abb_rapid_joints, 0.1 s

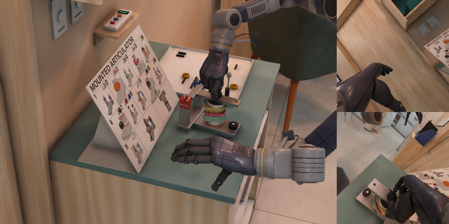R joints 64 75 -97 101 96 -55 -39, 438 -168 121, 0 0 -100, 35 94 0, 14, tips 17 26 106, 17 67 108, 6 44 64, -10 41 57, -21 41 51. L joints 10 39 49 101 45 -94 -57, 531 386 278, 65 -17 -74, -72 19 -67, 96, tips 15 12 123, 21 -106 124, 4 -106 125, -13 -107 122, -28 -104 102. Torso joints 559. Base. Camera 618 1324 1054, -2 -83 -56, -100 0 3
T_ROB_R: MoveAbsJ [64.1,75.1,-97.2,101.1,96.1,-55.4,-38.8], vmax, fine, tool0;
T_ROB_R: g_MoveTo 13.6;
T_ROB_R: Set_thumb [17.2,26.4,106.2];
T_ROB_R: Set_index [17.3,66.5,107.6];
T_ROB_R: Set_middle [6.2,43.5,63.9];
T_ROB_R: Set_ring [-9.7,41.0,56.8];
T_ROB_R: Set_little [-21.5,41.0,51.2];
T_ROB_L: MoveAbsJ [9.5,38.8,49.4,101.2,44.9,-94.2,-56.5], vmax, fine, tool0;
T_ROB_L: g_MoveTo 96.0;
T_ROB_L: Set_thumb [15.0,12.0,123.1];
T_ROB_L: Set_index [21.1,-105.7,124.2];
T_ROB_L: Set_middle [4.0,-106.2,125.3];
T_ROB_L: Set_ring [-12.5,-106.9,121.5];
T_ROB_L: Set_little [-28.1,-104.4,102.2];
Set_torso [559.1];
Set_base [0.0,0.0,0.0];

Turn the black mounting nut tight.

T_ROB_R: MoveAbsJ [67.6,75.3,-100.6,109.7,76.6,-48.6,-6.6], vmax, fine, tool0;
T_ROB_R: g_MoveTo 0.0;
T_ROB_R: Set_thumb [17.7,32.3,104.3];
T_ROB_R: Set_index [18.3,58.3,103.9];
T_ROB_R: Set_middle [6.2,44.3,62.6];
T_ROB_R: Set_ring [-10.5,41.7,56.3];
T_ROB_R: Set_little [-21.1,40.8,51.3];
T_ROB_L: MoveAbsJ [9.5,38.9,49.4,101.3,44.8,-94.1,-56.5], vmax, fine, tool0;
Set_base [0.1,0.0,0.0];
